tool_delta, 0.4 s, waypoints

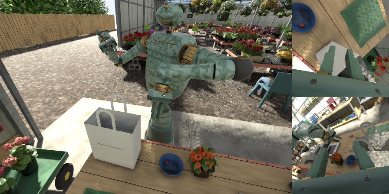R -209 196 845, 37 19 -91, -87 41 -27, 50. L 56 406 488, -17 90 -41, -83 -36 -44, 22. Camera 777, 1 52 85, 100 -3 0

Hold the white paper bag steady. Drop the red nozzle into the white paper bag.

R470517573477495544500 L483440577517519500500
